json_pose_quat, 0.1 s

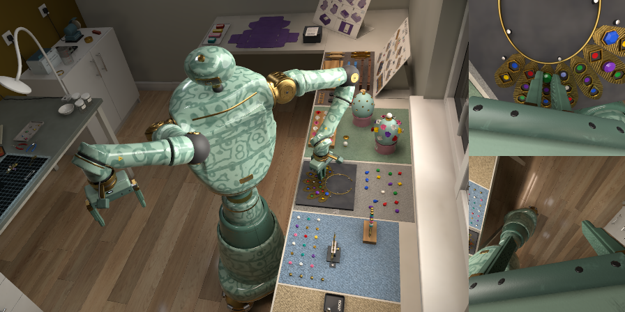R 362 -448 585, 0 0 -100, 0 -100 0, 110. L 131 363 31, 0 0 -100, 32 -95 0, 14. Base. Camera 1184 -343 1397, -70 21 -68, 43 89 -16
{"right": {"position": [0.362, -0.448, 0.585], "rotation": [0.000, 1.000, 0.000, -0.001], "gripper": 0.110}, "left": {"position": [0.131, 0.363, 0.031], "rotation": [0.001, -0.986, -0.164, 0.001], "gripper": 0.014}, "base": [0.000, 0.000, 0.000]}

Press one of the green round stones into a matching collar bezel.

{"left": {"position": [0.131, 0.364, 0.033], "rotation": [0.002, -0.986, -0.164, 0.000], "gripper": 0.024}}
